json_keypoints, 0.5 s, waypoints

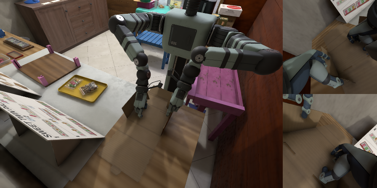R 542 1 801, 0 21 -98, 99 16 3, 28, tips 13 11 91, 13 68 92, 5 36 62, -8 34 56. L 491 114 866, 0 -17 -99, -99 -16 3, 49, tips 12 3 104, 13 -80 104, 5 -37 62, -8 -34 56. Base. Camera 911 186 1380, -60 -33 -73, -51 86 3
{"right": {"points": [541.9, -23.9, 918.6, 518.2, -2.7, 800.4, 565.9, 4.9, 802.0], "thumb": [12.7, 11.1, 90.6], "index": [12.9, 67.6, 91.6], "middle": [5.3, 36.4, 62.4], "ring": [-8.4, 33.7, 55.7]}, "left": {"points": [491.3, 133.9, 984.5, 457.5, 107.9, 867.1, 525.4, 119.3, 865.3], "thumb": [11.9, 2.9, 103.6], "index": [12.5, -80.4, 104.4], "middle": [5.3, -36.7, 62.3], "ring": [-8.3, -33.7, 55.8]}, "base": [0.0, 0.0, 0.000]}

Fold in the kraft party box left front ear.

{"right": {"points": [539.7, -22.3, 907.4, 515.3, -1.7, 789.0, 565.3, 6.2, 790.9], "thumb": [13.9, 9.1, 91.6], "index": [12.9, 67.5, 91.3], "middle": [4.9, 36.4, 62.4], "ring": [-8.3, 33.7, 56.3]}, "left": {"points": [547.0, 139.9, 982.9, 513.8, 113.6, 865.6, 580.5, 126.3, 863.5], "thumb": [12.7, 2.2, 104.2], "index": [12.5, -80.5, 104.3], "middle": [5.3, -36.7, 61.6], "ring": [-8.3, -34.4, 55.3]}, "base": [0.0, -0.1, 0.000]}
